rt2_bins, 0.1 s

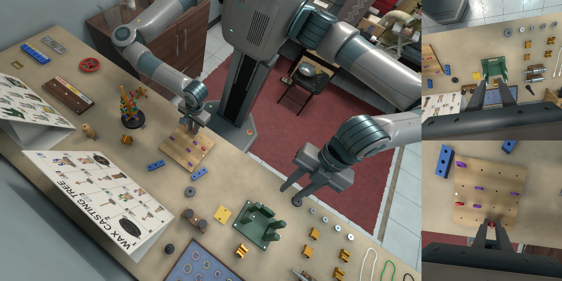R 507 27 884, -3 0 -100, 0 -100 0, 21. L 606 455 1120, 26 0 -97, 0 100 0, 35. Base. Camera 906 287 1696, -44 -18 -88, -58 81 12

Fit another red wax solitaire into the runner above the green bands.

0 129 127 140 128 128 128 255 128 128 128 128 128 128 186 128 128 128
